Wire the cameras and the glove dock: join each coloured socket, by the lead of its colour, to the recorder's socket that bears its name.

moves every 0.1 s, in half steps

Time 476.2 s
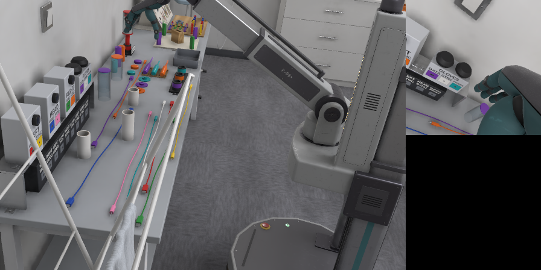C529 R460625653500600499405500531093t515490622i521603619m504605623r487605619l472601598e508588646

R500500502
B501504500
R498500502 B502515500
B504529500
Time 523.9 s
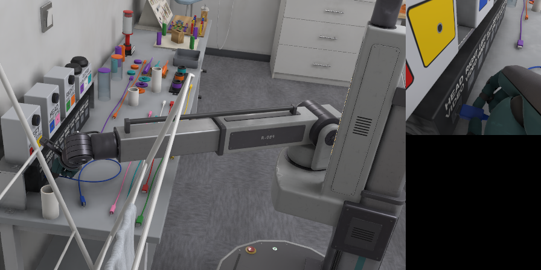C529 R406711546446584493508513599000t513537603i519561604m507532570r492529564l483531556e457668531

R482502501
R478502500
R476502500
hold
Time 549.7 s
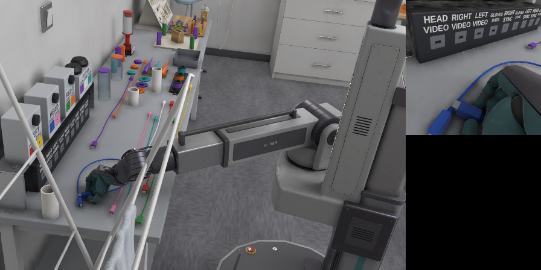C529 R436720536455587478456500590003t518532603i518563604m506537586r491532578l482532571e496677535

Ri500496500
Rt500501499i501497499
Rt500509496i502491495m500498497r500499496l501500497
Rt501517491i503485489m500498496l502499496
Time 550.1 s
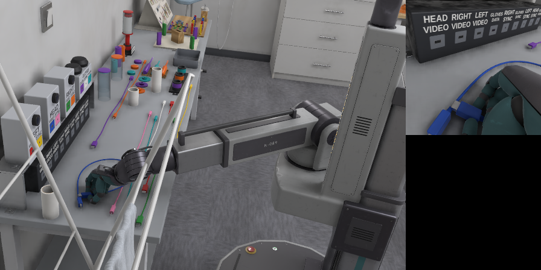C529 R436720536455587478456500590001t518533603i519560604m506537586r491532578l482532571e496677535

Rt502520489i504481487m500498496r500499496
Rm500498496r500499496l502499496
Rt502520489i503483489m500498496r500499496l501499496
Rt501520488m500499496r500499496l501499496
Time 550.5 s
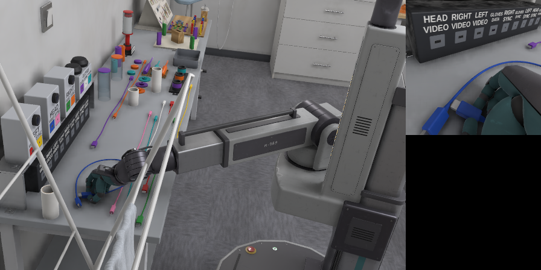C529 R436720536455587478456500590000t519534604i519558602m506534581r492530573l483531564e496677535

Rm500499496r500499496l501499496
Rm500499496r500499496l501500497
Rm500499496r500499496l501500497
R498500502m500499496r500499496
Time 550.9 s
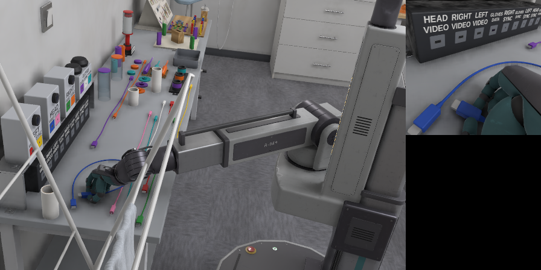C529 R436720536455586478456500590000t519534604i519559603m506532576r492529569l484530560e496677535

R498490502m500499496r500499496l500501498
R498482502
R498476502t501515490i503485491m500500497r500500496l500501499
R498480502t501511493i502489494m500500497r500500496l500501498
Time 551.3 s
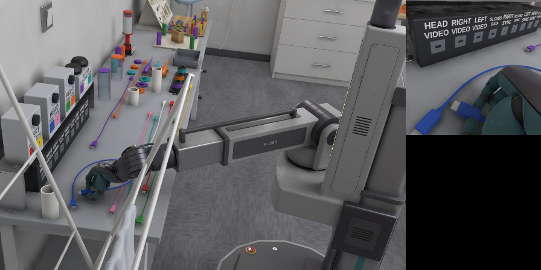C529 R436718536455587478456500590000t518535605i519559603m507532572r492528566l483531557e496674535

Rt501508494i502491495
R500498502m500501499l501500500
hold
hold
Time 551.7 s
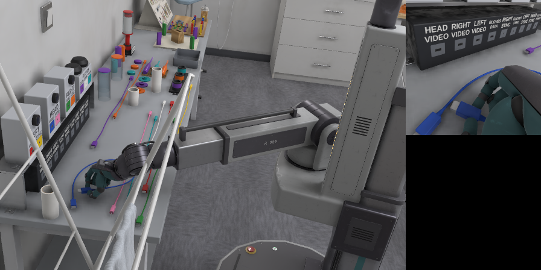C529 R436716536455587478456500590000t518535604i520560604m507532570r492528563l483531556e496673535

R502484502
R506466501498502500500
R509450503498506500500
R505442503498512498500
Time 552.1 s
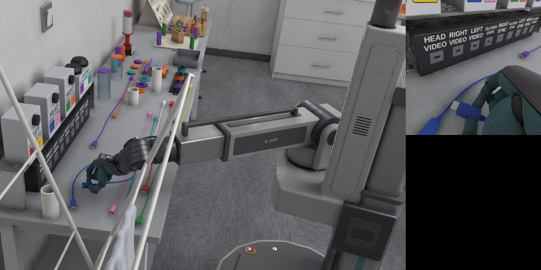C529 R437709537454586478458501591000t518535604i520560604m507533570r492528564l483531556e497668535

R499434506496522499500
R491430510494530501500t500509494i501489493r500501499
R478444516494534501500t501511493i502487492
R467470520494536499500t501513492i503486491
